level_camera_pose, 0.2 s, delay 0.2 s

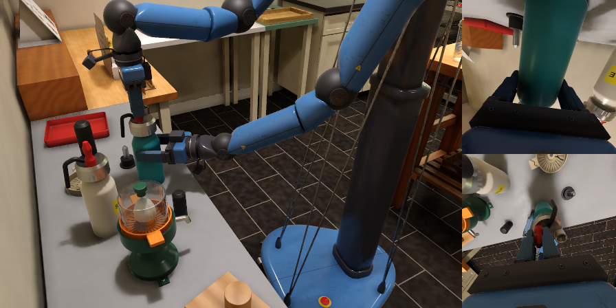R -241 398 809, 0 100 0, -39 0 92, 18. L -242 526 829, -99 8 13, -13 0 -99, 75. Base. Camera 640, -1 55 83, 100 1 0
R440600452500600500461500592018 L440631457401508513487500401075 B500500500

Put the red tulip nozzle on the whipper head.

R440600452500600500540500592000 L440632457401509513487500401065
